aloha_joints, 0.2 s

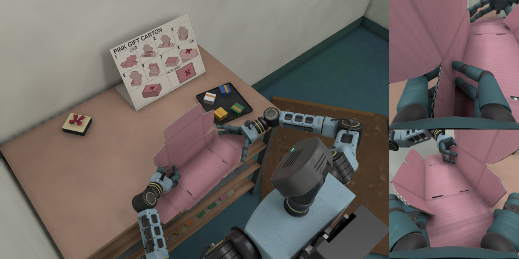R joints 33 67 -53 99 143 -49 -3, 465 -164 834, 18 92 -34, 98 -18 3, 112, tips 19 -96 111, 19 94 113, -19 85 121, -19 -62 133. L joints 13 31 -17 104 81 -57 29, 520 90 830, 40 -82 -41, -92 -36 -17, 0, tips 19 3 125, 19 -10 127, -19 -6 126, -19 8 127. Torso joints 600. Base. Camera -102 502 2072, 46 -39 -79, -63 -78 2
[0.226, 0.542, -0.295, 1.815, 1.413, -0.998, 0.512, 0.00, 0.019, 0.003, 0.125, 0.019, -0.010, 0.127, -0.019, -0.006, 0.126, -0.019, 0.008, 0.127, 0.578, 1.171, -0.925, 1.731, 2.489, -0.862, -0.045, 1.00, 0.019, -0.096, 0.111, 0.019, 0.094, 0.113, -0.019, 0.085, 0.121, -0.019, -0.062, 0.133, 0.600, 0.000, 0.000, 0.000]

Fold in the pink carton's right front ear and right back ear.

[0.240, 0.534, -0.306, 1.779, 1.433, -1.018, 0.474, 0.00, 0.019, 0.001, 0.125, 0.019, 0.005, 0.120, -0.019, 0.004, 0.121, -0.019, -0.007, 0.120, 0.599, 1.147, -0.927, 1.689, 2.480, -0.904, -0.045, 1.00, 0.019, -0.095, 0.112, 0.019, 0.094, 0.114, -0.019, 0.094, 0.112, -0.019, -0.108, 0.096, 0.599, 0.000, 0.000, 0.000]
